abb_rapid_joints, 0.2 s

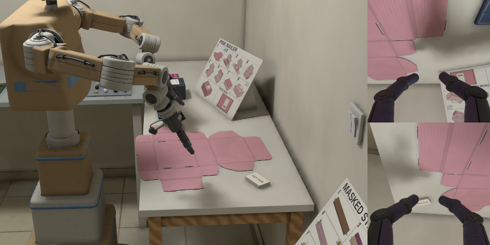R joints 90 38 -107 105 -55 -29 54, 481 -236 152, 47 8 -88, -13 99 2, 34, tips 0 -25 146, 0 25 147. L joints 68 37 -87 110 -72 -56 68, 466 244 134, 61 6 -79, -10 100 0, 34, tips 0 26 146, 0 -25 146. Torso joints 588. Base. Camera 413 -1844 960, 3 91 -41, 100 -4 -1
T_ROB_R: MoveAbsJ [89.6,38.3,-107.4,105.3,-55.5,-28.6,53.8], vmax, fine, tool0;
T_ROB_R: g_MoveTo 33.6;
T_ROB_R: Set_thumb [0.0,-25.4,146.0];
T_ROB_R: Set_index [0.0,24.9,146.8];
T_ROB_L: MoveAbsJ [68.2,37.4,-86.9,110.2,-71.8,-56.4,67.8], vmax, fine, tool0;
T_ROB_L: g_MoveTo 33.8;
T_ROB_L: Set_thumb [0.0,25.7,146.1];
T_ROB_L: Set_index [0.0,-24.8,146.4];
Set_torso [587.5];
Set_base [0.0,0.0,0.0];

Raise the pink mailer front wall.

T_ROB_R: MoveAbsJ [84.0,35.0,-108.8,102.4,-45.6,-40.8,50.0], vmax, fine, tool0;
T_ROB_R: g_MoveTo 34.4;
T_ROB_R: Set_index [0.0,25.2,146.8];
T_ROB_L: MoveAbsJ [68.2,37.4,-86.9,110.2,-71.8,-56.4,67.9], vmax, fine, tool0;
T_ROB_L: g_MoveTo 34.0;
T_ROB_L: Set_thumb [0.0,26.5,145.5];
T_ROB_L: Set_index [0.0,-25.0,146.5];
Set_base [0.0,-0.1,0.0];
